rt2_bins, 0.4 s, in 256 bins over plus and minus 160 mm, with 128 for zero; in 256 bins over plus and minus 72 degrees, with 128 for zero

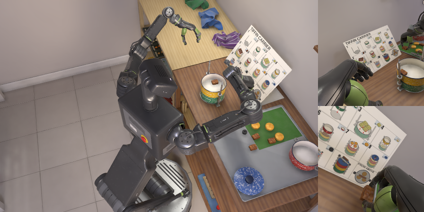R 606 -131 958, 9 -1 -100, 86 -50 8, 20, tips 15 23 124, 15 71 125, 6 45 64, -10 42 58, -21 41 52. L 587 279 1069, -14 -44 -89, -77 62 -18, 60, tips 15 -9 125, 21 -85 125, 4 -84 125, -12 -85 122, -27 -87 109. Base. Camera -470 -662 2286, 38 47 -80, 74 -67 -4

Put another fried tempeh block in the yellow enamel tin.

0 104 200 136 127 128 132 241 128 128 128 128 128 128 128 128 128 128 128 128 128 128 128 128 128 128 128 128 128 95 128 128 128 128 128 128 128 128 128 128 128 128 128 128 128 128 128 128
